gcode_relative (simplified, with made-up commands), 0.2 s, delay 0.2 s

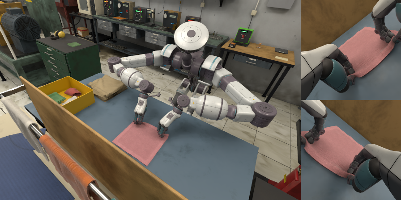R 693 -41 18, 9 2 -100, 97 23 10, 3, tips 23 52 148, 29 74 152, 6 77 152. L 679 146 18, 11 -2 -99, -98 13 -11, 4, tips 23 -51 149, 30 -73 152, 6 -77 152. Base. Camera 1312 462 825, -65 -45 -61, -60 80 5

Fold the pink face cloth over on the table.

T1 G91 G1 X-2.1 Y0.1 Z-0.5 A0.2 B-0.7 C0.0 S0.0
T1 M100 (thumb) 0.0 2.1 -0.4
T1 M100 (index) 0.1 -2.1 -0.2
T1 M100 (middle) 0.0 -1.7 -0.2
T2 G91 G1 X-2.3 Y0.2 Z0.4 A0.0 B-0.7 C0.0 S0.0
T2 M100 (thumb) 0.5 -3.4 -1.0
T2 M100 (index) 0.1 2.0 0.2
T2 M100 (middle) 0.0 1.9 -0.6
